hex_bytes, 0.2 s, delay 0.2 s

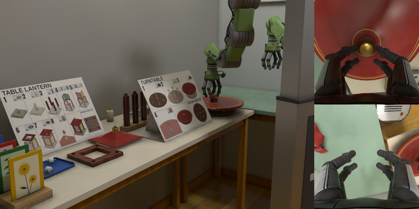R 679 266 2107, 0 100 0, -85 0 -53, 50, tips 18 -33 146, 18 33 146, -18 33 146, -18 -33 146. L 312 414 2026, 0 100 0, -73 0 -68, 42, tips 18 29 147, 18 -29 147, -18 -27 146, -18 27 146. Base. Camera 514, 0 22 97, 100 2 0

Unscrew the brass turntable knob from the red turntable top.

8008008008008008009B08008008008008008008008008008008008008187A87F780680ED4BAC1800800800800800800800800800800800800800800800
